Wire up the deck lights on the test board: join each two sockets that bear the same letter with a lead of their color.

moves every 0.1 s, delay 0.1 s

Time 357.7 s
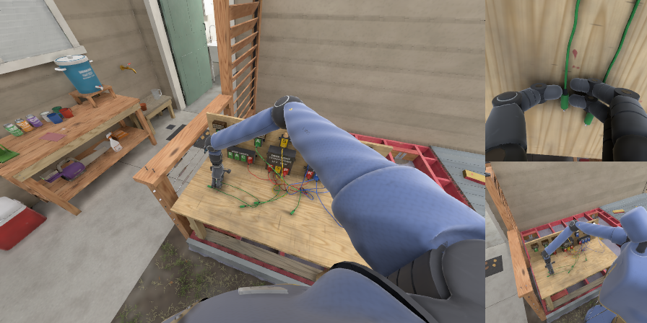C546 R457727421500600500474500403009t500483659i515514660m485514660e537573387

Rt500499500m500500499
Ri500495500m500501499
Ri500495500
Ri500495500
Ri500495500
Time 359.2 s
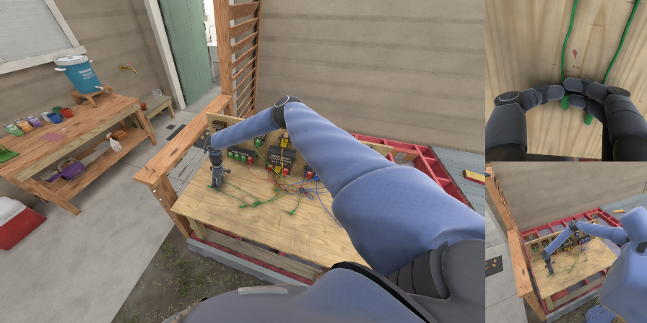C546 R457727421500600500474500403001t500486658i515505660m485514660e537573387

R500488499500502500500t500507496i500495497e500493501
R501480499500507500500t500508496i500494497m500492497
R504473501500514500500m500492496
R511469504500525501500m500491496
R518469507500535501500t500509495i500493496
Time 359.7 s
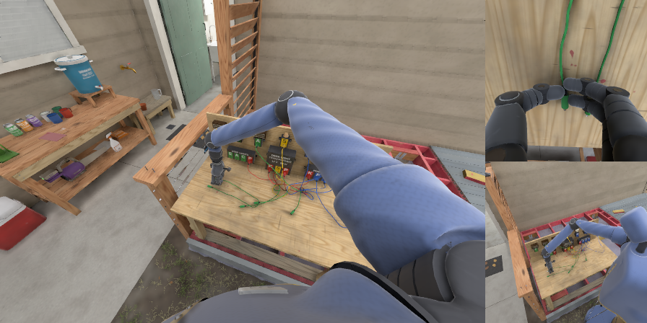C546 R459718421500600500460500409000t500486658i515504660m485514661e545568388

R526474509500538501500t500510494i500492495m500490495e534499501
R530480510500538501500t500512493i500491494m500489494e533501500
R532485511501538500500t500513492i500490494m500488493e534504498
R533488511500539500500e532508497
R533491513500538500500m500488494e530508496
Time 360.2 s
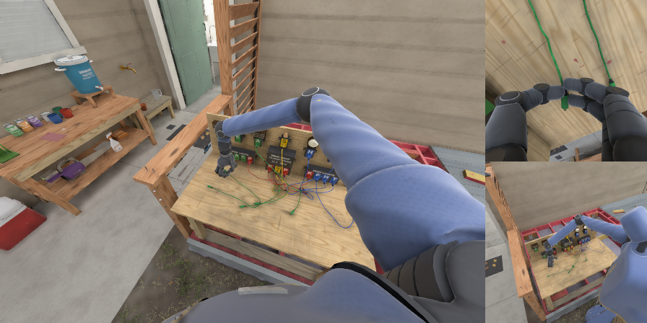C546 R474707427499600503410500456000t500486658i515504659m485513660e564568388

R533493517501538500500e525509496
R528498522501538500500e517512496
R524501526501538500500e510514496
R517508523501531500500e499518498
R510512518501521499500e493516498
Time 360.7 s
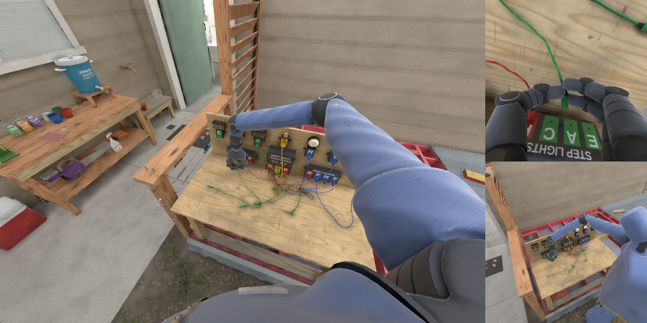C546 R489706439501600504403500525000t500486658i515504659m485513660e573573386

R505512512501512499500e491513499
R502509506501505500500e493508500
R501504502e496505500
Re497504500
hold
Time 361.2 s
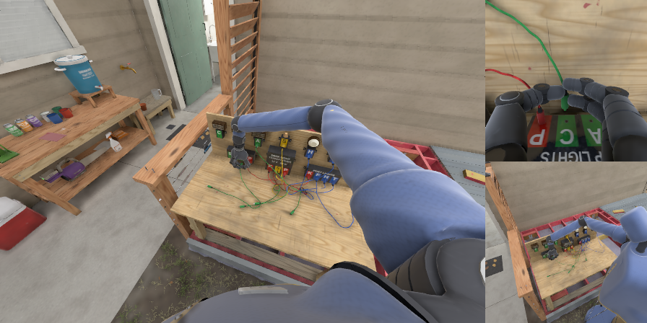C546 R492712443502600505408500540000t500486658i515503659m485513660e572577385

hold
R499498499
R499498501
R500498503
R500498504
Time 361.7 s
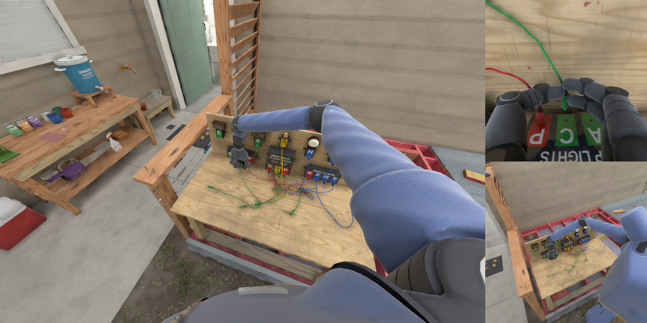C546 R492712444502600505408500540000t500486658i515503659m485513660e571577385

R500498504
R500498503
R500498503
R500498503
R500499504
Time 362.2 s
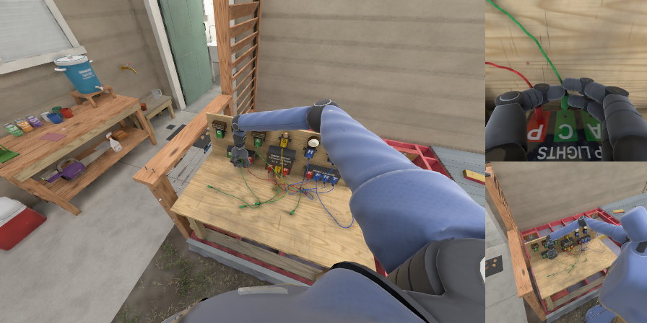C546 R492712447502600505408500539000t500486658i515503659m485513660e570577385

R500499504
R501498503
R501498503
R501498503
R501498503
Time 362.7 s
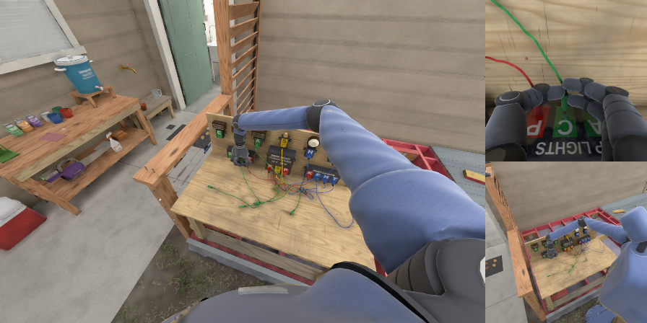C546 R493712449502600505408500540000t500486658i515503659m485513660e569577386

R501498504
R501498504
R501498503
R502498504
R502498506
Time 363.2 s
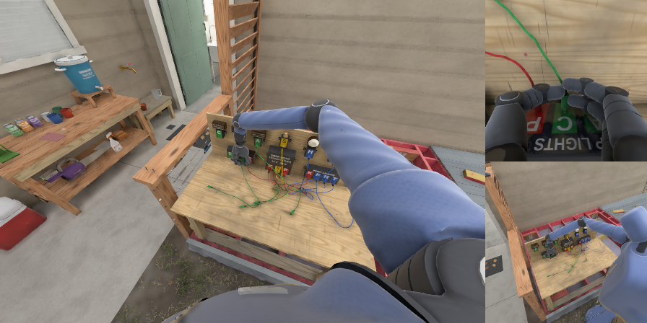C546 R494712451502600505408500539000t500486658i515503659m485513660e568577386

R502498506
R503498507
R504498508m500488494
R503498508
hold
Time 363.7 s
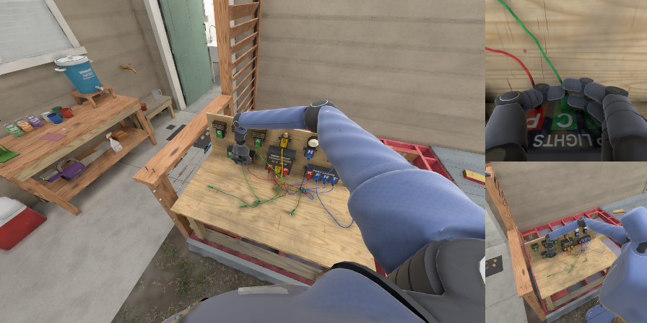C546 R494712453502600505408500539000t500486658i515503659m485513660e568577386

R500499499
R500498499
hold
hold
hold
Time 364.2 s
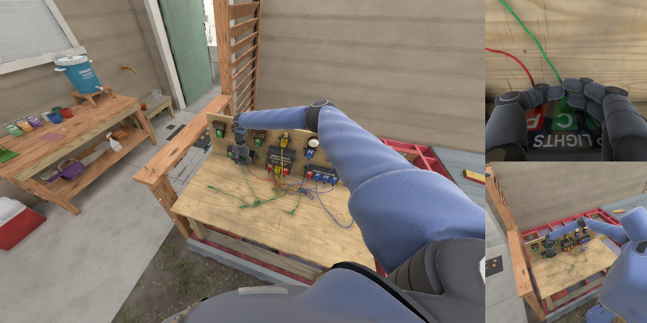C546 R494712453502600505408500539000t500486658i515503659m485513660e568577386

R500498500
R499498498
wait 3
R500498499
R500497499t500509494i500496496m500492495
Rt500500498i500508499m500501498
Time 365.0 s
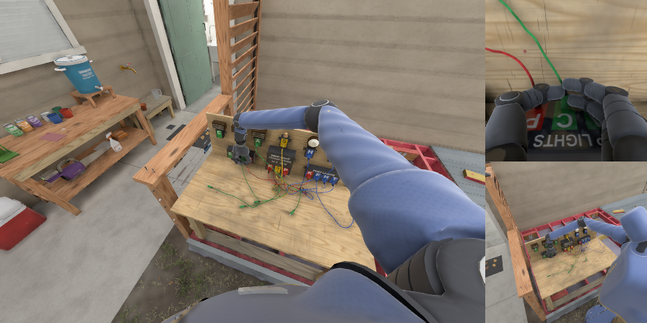C546 R494712452502600505408500539000t500486658i515503659m485513660e568577386

Rt500491502i500517501m500508500
Rt500489502i500519501m500509500
R500497498t500489502m500509500
R500498498i500507501m500505500
Rt500495500i500502500m500502500
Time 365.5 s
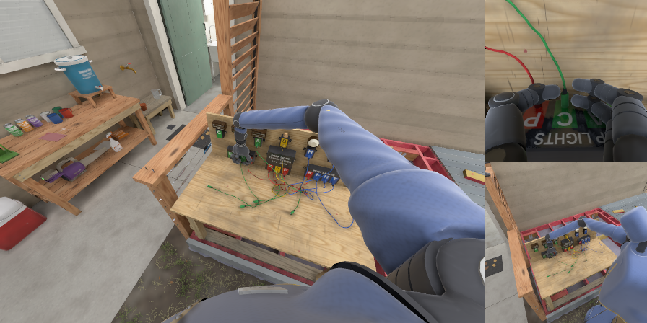C546 R494711452502600505408500540023t500476659i515522660m485522660e569577386

hold
Rt500498499
Rt500499499
R499498498
R498494496500499500500t500500501
R497489492500498500500t500501500
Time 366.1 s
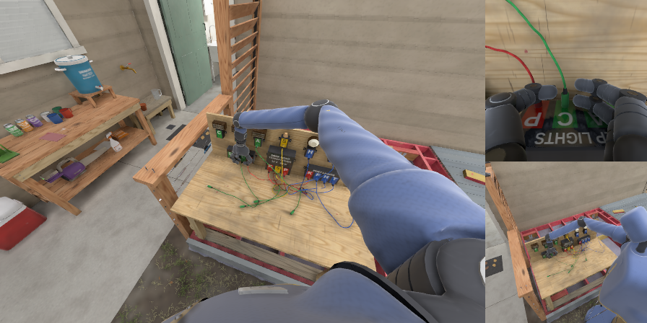C546 R494711452502600505408500539027t500474658i515523660m485523660e569576386

R492484485500493500500t500502500
R485483476499486500500t500502500
R477485468499476500500
R470488464499468500500e491488503
R464491463499464500500e483487504
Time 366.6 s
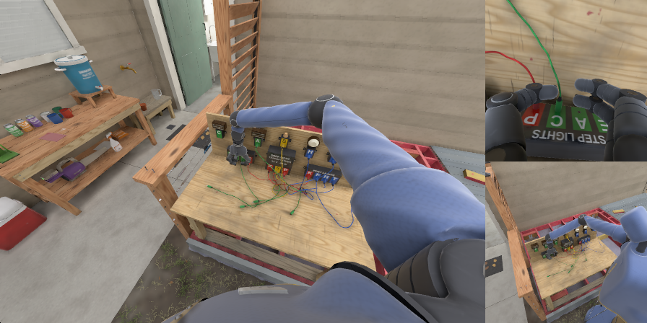C546 R486704441501600505401500513025t500476658i515523660m485523660e570570387

R461495464498463500500e476490504
R459498467498464500500e470493504
R457498469499464500500e464493504
R457501470499463499500
R456503473499464499500
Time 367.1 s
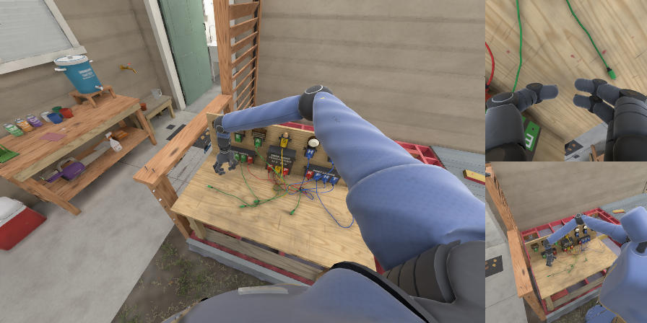C546 R465702424499600502415500447025t500476658i515523660m485523660e554564389

R457511474499464499500
R460517477500465500500
R470523483500472500500e463507496
R481524489500479500500e470510496
R490519495500488500500
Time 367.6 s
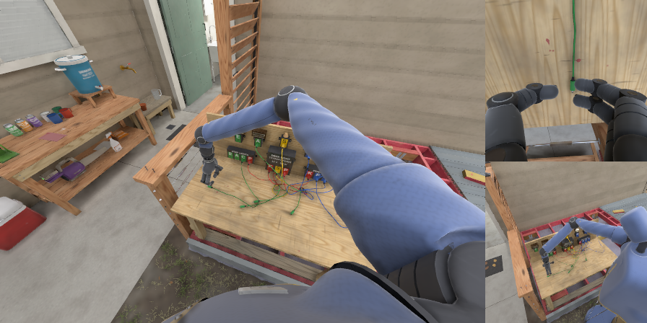C546 R446711413500600500460500408025t500476658i515523660m485523660e534566388

R496514497500495500500
hold
R500501498
hold
hold
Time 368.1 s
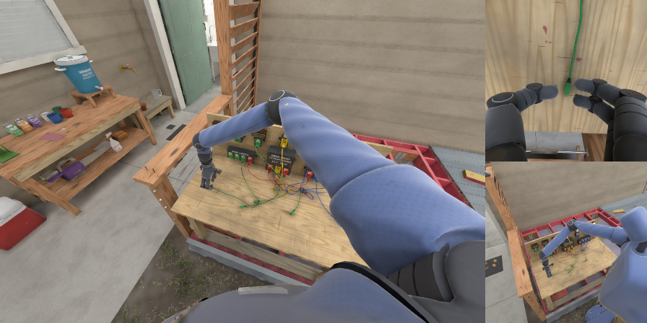C546 R445717412500600499467499406025t500476658i515523660m485523660e532569387

R499501497500502500500
R500504495500503500500
R501510494501506500500
R501514495501508500500
R501517496500507500500
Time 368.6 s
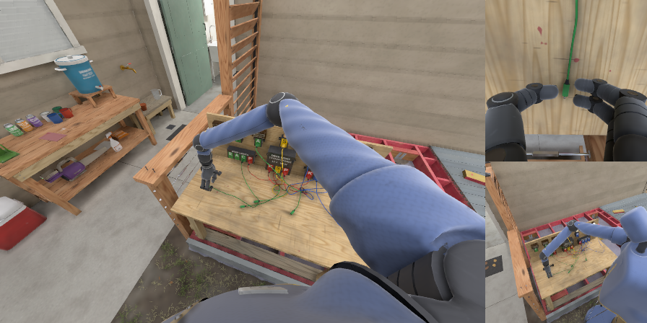C546 R445720410500600500461500408025t500476658i515523660m485523660e533573386

R500517497500505500500
R499513498
R499507499501501500500
hold
hold
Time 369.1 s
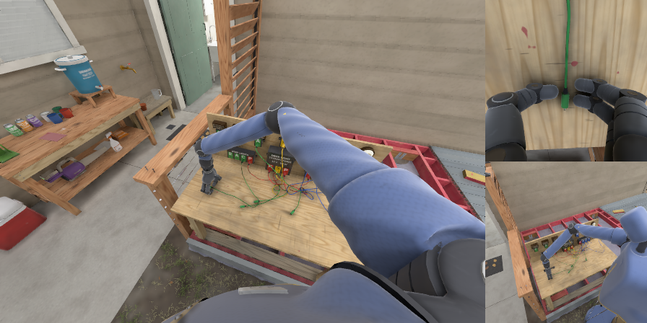C546 R445727410500600500455500411025t500476658i515523660m485523660e532578385

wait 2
R499501499m500499500
R499503499
R500499499
R500498499t500500501i500500501
hold
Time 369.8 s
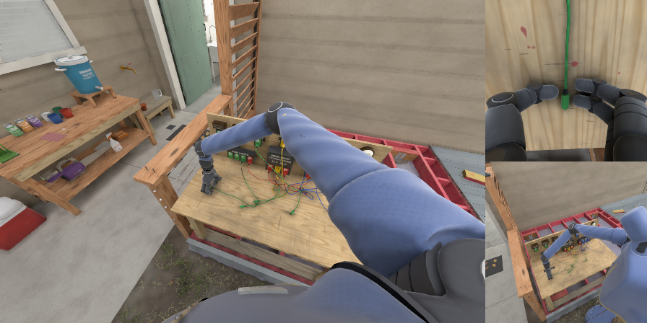C546 R445727410500600500455500411024t500476658i515523660m485522660e532578386

hold
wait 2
Rt500503500i500497500m500497500
Rt500505500i500495500m500495500
hold
Rt500504500i500495500m500495500
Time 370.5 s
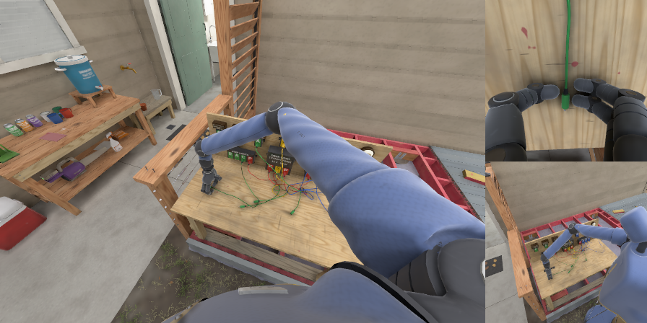C546 R445727410500600500455500411016t500480659i515519660m485518660e532578385

Rt500503500i500495500m500495500
Rt500503500i500495500m500495500
Rt500503500i500495500m500495500
Rt500504500i500495500m500499500
Rt500499500i500495500m500501500
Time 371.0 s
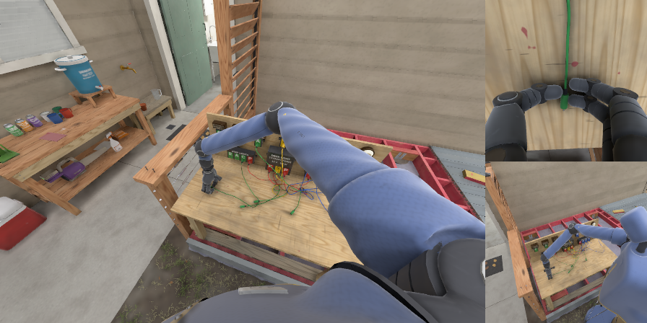C546 R445727410500600500455500411007t500483659i515513660m485514660e532578385

Ri500495500
Rt500502498i500499499m500497499
Rt500508496i500496497m500492497
Rt500513493i500493495m500489495
Rt500513493i500492495m500488494
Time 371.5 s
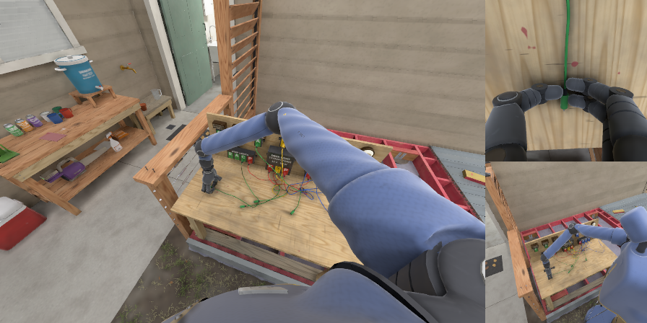C546 R445727410500600500455500411002t500486657i515508659m485513660e532578385

hold
Ri500493496
Rt500512493
Rm500487494
hold
